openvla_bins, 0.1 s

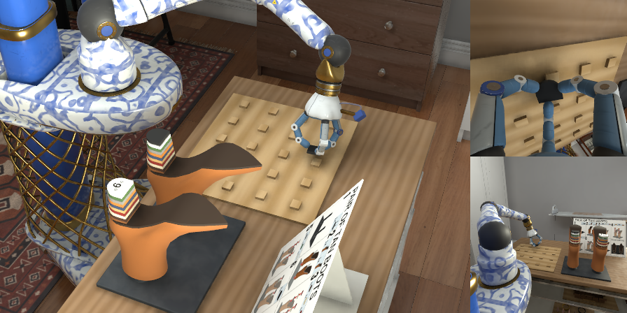R 200 -15 1617, -12 92 38, -84 11 -54, 35, tips 0 -25 132, 21 13 133, -23 13 132. Base. Camera 1100, -2 -75 -66

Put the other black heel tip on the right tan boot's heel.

128 130 125 144 133 122 36 128 128 128 128 128 128 128 128 128 128 128 128
